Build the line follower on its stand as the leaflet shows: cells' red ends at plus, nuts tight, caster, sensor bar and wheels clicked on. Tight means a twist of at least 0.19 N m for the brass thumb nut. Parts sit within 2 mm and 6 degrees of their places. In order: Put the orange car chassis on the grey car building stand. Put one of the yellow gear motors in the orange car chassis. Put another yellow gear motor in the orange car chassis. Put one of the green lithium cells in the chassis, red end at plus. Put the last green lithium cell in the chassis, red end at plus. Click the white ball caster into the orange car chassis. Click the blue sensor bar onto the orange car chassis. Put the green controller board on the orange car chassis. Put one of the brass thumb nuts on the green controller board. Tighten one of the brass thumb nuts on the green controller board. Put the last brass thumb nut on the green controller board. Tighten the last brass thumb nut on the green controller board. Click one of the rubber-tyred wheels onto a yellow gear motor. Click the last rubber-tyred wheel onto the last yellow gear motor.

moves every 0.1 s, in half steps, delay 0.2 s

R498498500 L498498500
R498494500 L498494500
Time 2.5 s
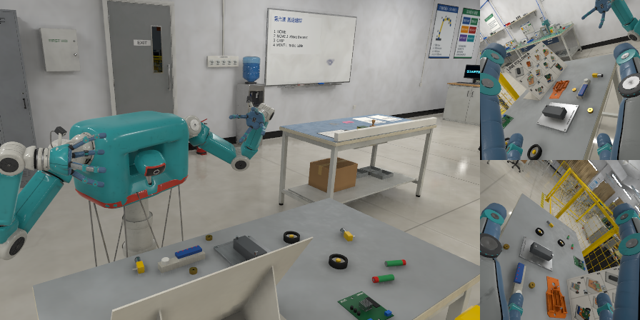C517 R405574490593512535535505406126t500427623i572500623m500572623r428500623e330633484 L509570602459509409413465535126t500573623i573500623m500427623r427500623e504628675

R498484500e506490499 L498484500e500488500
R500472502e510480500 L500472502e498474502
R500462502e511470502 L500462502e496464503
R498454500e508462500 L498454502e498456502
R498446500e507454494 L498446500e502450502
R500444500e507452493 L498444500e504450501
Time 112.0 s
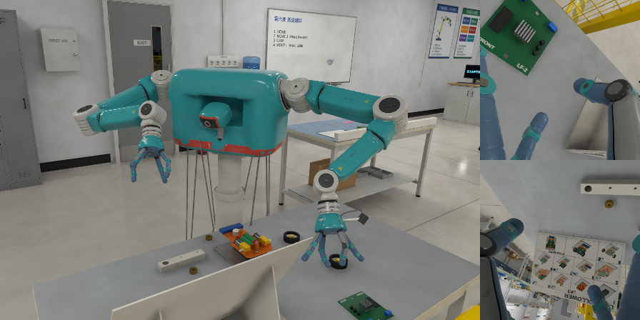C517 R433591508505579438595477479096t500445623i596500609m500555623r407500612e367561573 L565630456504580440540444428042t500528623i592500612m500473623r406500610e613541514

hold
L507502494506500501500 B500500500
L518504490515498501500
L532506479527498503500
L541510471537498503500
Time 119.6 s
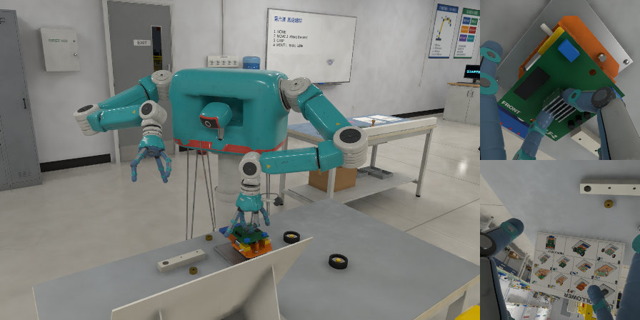C517 R433591509505579438595477479096t500445623i596500609m500555623r407500612e367561573 L510633506498600502553503416017t500513622i576500622m500483623r419500620e581562498

L500502502
L500504502
L500508502t500472478m500542458
L500508500
L500504500
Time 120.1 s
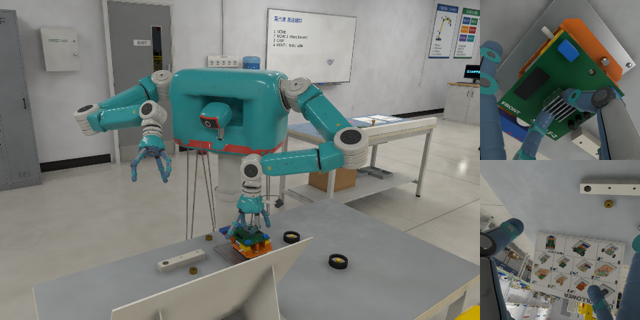C517 R433591509505579438595477479096t500445623i596500609m500555623r407500612e367561573 L510635506498600502553503416017t500513622i576500622m500483623r419500620e581563498

hold
hold
hold
hold
hold
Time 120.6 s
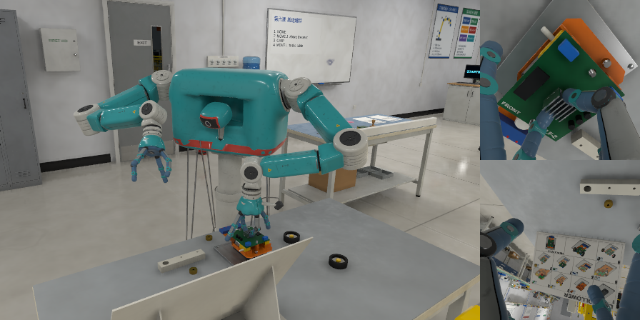C517 R433591509505579438595477479096t500445623i596500609m500555623r407500612e367561573 L510636506498600502553503416017t500513622i576500622m500483622r419500620e581564498

hold
hold
hold
hold
hold
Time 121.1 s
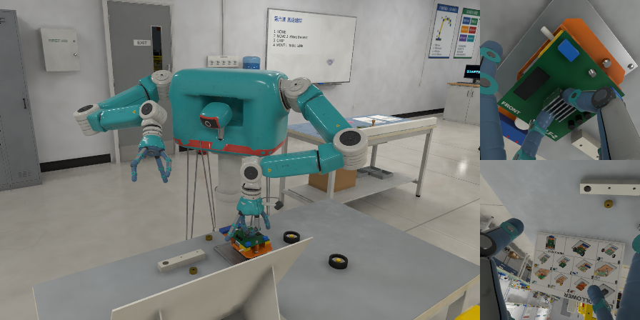C517 R433591509505579438595477479096t500445623i596500609m500555623r407500612e367561573 L510636506498600502553503416017t500513622i576500622m500483622r419500620e581564498

hold
hold
Lt500480487m500533476r497500498
Lt500495497m500509496r499500500
Lt500501500m500499500
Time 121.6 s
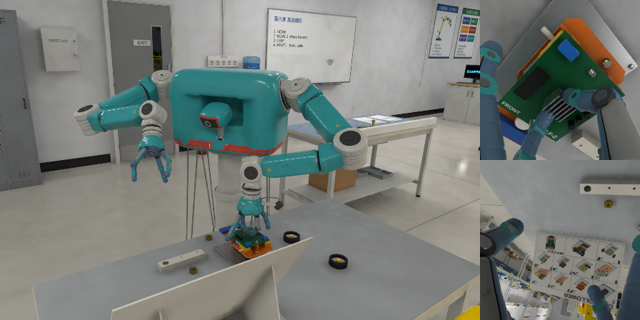C517 R433591509505579438595477479096t500445623i596500609m500555623r407500612e367561573 L510636506498600502553503416017t500513622i576500622m500483622r419500620e581564498

Lt500502500m500498500
Lt500503500m500497500
Lt500506500i503500499m500496500r498500499
Lt500509501i510500494m500493500r492500495
Li512500493r489500492
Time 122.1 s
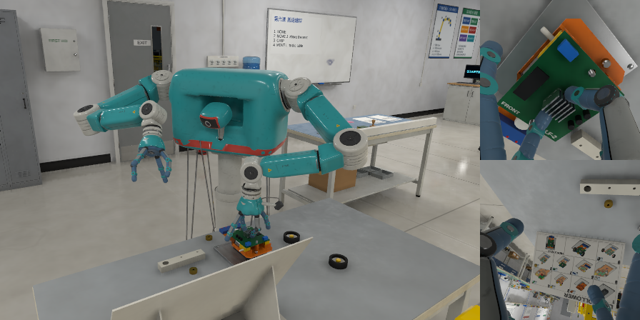C517 R433591509505579438595477479096t500445623i596500609m500555623r407500612e367561573 L510636506498600502553503416026t500518622i576500621m500479623r418500620e581564498

Lt500505500i511500493m500497500r492500494
Li509500494r496500497
Lt500501500i507500495r497500497
Li506500496r497500497
L500494502i504500497
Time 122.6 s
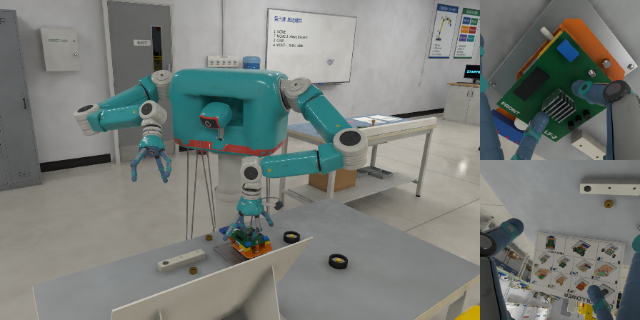C517 R433591509505579438595477479096t500445623i596500609m500555623r407500612e367561573 L510636506498600502553503415038t500525623i590500613m500474623r411500615e581564498

L500486502i504500497r496500497
L500476500498498500500
L495466497496490503500
L487462495491478508500r497500497
L478464490487462515500r497500497
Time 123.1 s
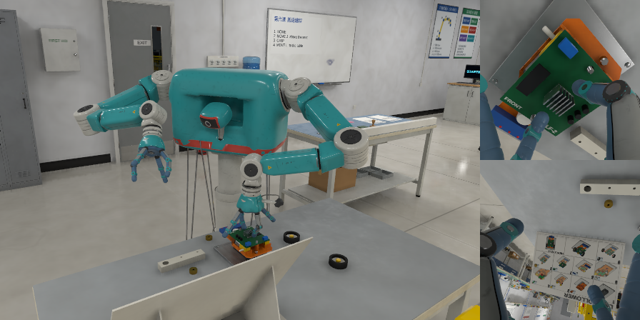C517 R433591509505579438595477479096t500445623i596500609m500555623r407500612e367561573 L509631505496600499558502418039t500526623i597500608m500474623r408500612e582562498

L470470486484446522500r497500497
L464476483481434528500
L458482482483428534500r496500497
L455486479489424537500
L452490477498422539500
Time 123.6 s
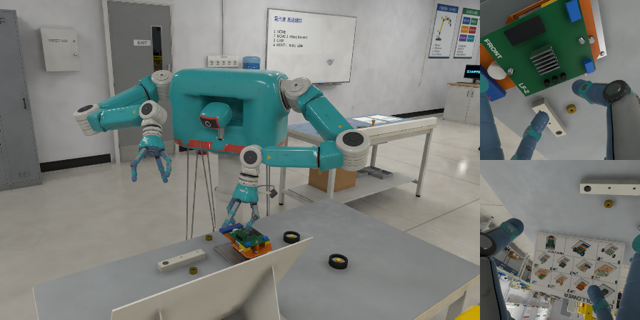C517 R433591509505579438595477479096t500445623i596500609m500555623r407500612e367561573 L499625500478595478591512461038t500526623i597500608m500474623r408500612e583568500

L450492476510418537500r497500497
L446496474517416535500r497500497
L446500474524416530500
L446508474531416522500r498500498
L450516474535420513500
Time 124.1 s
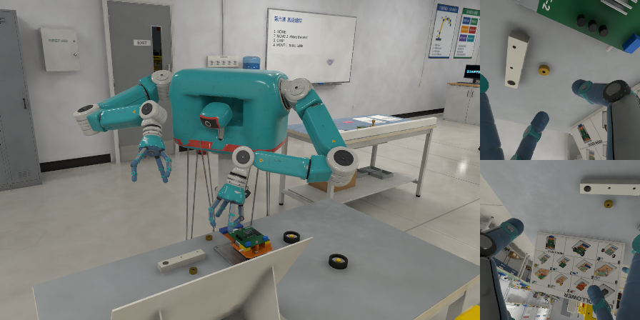C517 R433591509505579438595477479096t500445623i596500609m500555623r407500612e367561573 L486625494471591470588538530038t500526623i597500608m500474623r406500611e574583507

L452526475537424503500
L452532477538428494500r498500498
L455536479538430486500
L459534482533436483500
L466528485525446483500r498500498
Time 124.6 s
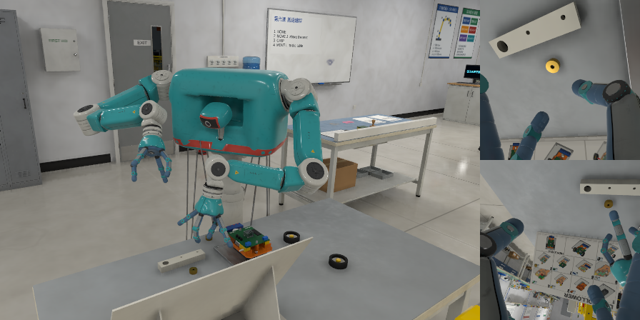C517 R433591509505579438595477479096t500445623i596500609m500555623r407500612e367561573 L473633487487598488542517589038t500526623i597500608m500474623r408500612e550590511

L478520490516462487500
L489510494511478492500r496500496
L496502499504490497500
hold
hold
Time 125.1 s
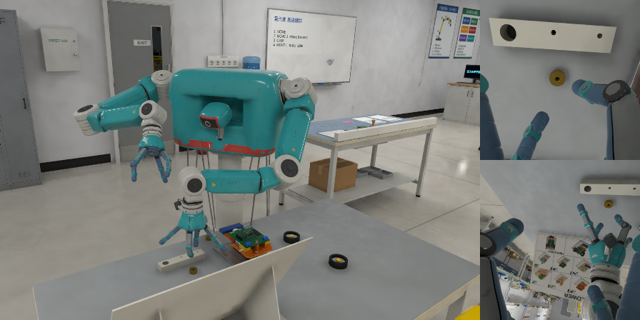C517 R433591508505579438595477479096t500445623i596500609m500555623r407500612e367561573 L468638484500600501513499599038t500526623i597500608m500474623r408500612e535588512

L500496500500500500500
hold
hold
Lt500501500m500499500r497500497
Lt500510503i495500504m500491503r501500501
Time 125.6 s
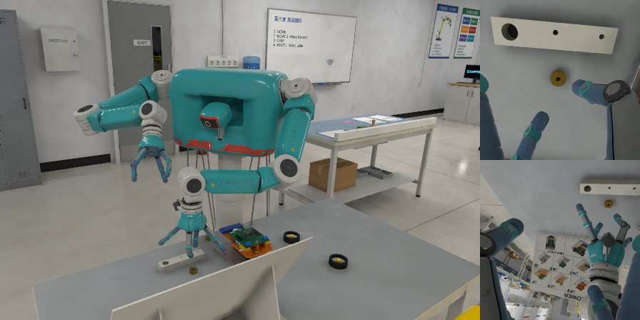C517 R433591509505579438595477479096t500445623i596500609m500555623r407500612e367561573 L468638484500600501513499599039t500526623i597500608m500474623r408500612e535588512

Lt500525504i487500509m500475504r508500505
Lt500538502i481500513m500462502r515500509
Lt500535498i481500511m500462497r517500509
Lt500523496
Lt500511496
Lt500505498
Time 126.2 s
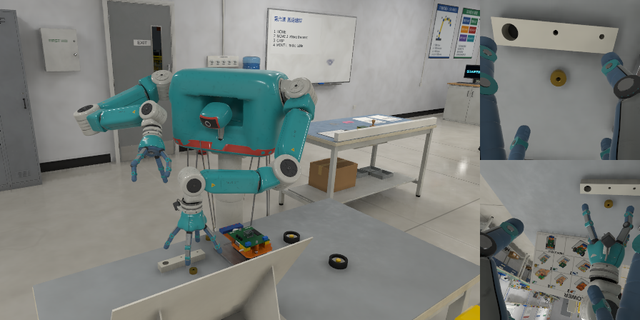C517 R433591509505579438595477479096t500445623i596500609m500555623r407500612e367561573 L468638484500600501513499599126t500569624i575500622m500430624r426500622e535588512

hold
Lm500499500
L502498502t500495500i495500500m500504500r505500500
L502502502t500492502i490500503m500510503r510500503
L500508500t500499500i499500500m500501500r501500500
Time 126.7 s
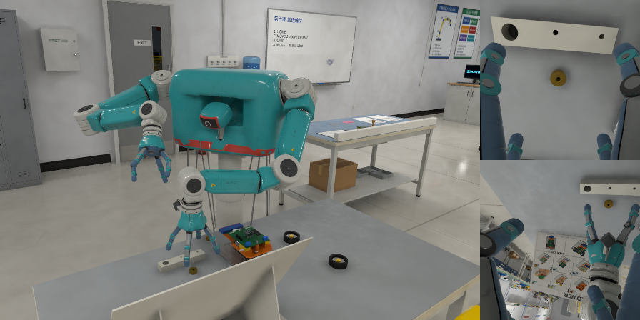C517 R433591509505579438595477479096t500445623i596500609m500555623r407500612e367561573 L468638484500600501513499599126t500572623i572500623m500428623r428500623e535588512

L500516500t500494499i494500499m500506499r506500499
L500522500t500491499i492500498m500508498r508500498
L500524498t500490500i491500499m500510499r510500499
L502526498t500491500i490500500m500511500r511500500
L500528498t500493500i488500500m500512500r512500500
